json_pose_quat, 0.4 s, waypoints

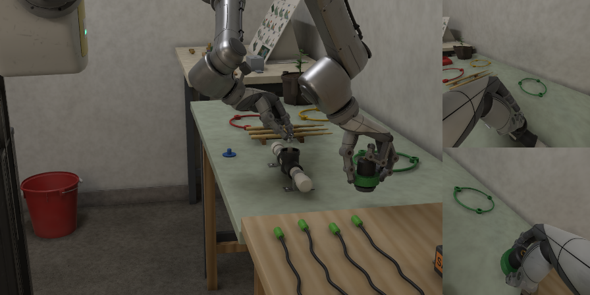R 681 -275 71, 0 0 -100, 100 3 0, 47, tips 13 19 134, 27 82 135, 7 82 135, -11 47 60. L 580 -57 109, 46 -45 -76, -70 -71 0, 2, tips 16 -37 134, 17 -64 135, 7 -48 74, -11 -44 66. Camera 150 -1342 500, 20 93 -30, 98 -21 -2
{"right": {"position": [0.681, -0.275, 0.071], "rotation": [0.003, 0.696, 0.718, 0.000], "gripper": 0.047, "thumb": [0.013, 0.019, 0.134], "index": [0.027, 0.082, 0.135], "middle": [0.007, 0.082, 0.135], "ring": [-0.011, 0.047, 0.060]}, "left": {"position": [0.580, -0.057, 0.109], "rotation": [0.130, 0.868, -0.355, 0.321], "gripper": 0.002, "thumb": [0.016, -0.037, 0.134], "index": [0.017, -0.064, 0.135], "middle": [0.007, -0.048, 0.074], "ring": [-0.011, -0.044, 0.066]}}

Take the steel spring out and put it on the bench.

{"right": {"position": [0.681, -0.275, 0.072], "gripper": 0.033, "thumb": [0.020, 0.072, 0.112], "index": [0.023, 0.053, 0.127], "middle": [0.006, 0.054, 0.125], "ring": [-0.011, 0.046, 0.060]}, "left": {"position": [0.521, -0.031, 0.119], "rotation": [0.132, 0.866, -0.363, 0.318], "gripper": 0.000, "thumb": [0.016, -0.045, 0.132], "index": [0.018, -0.057, 0.133], "middle": [0.007, -0.048, 0.071], "ring": [-0.011, -0.045, 0.062]}}
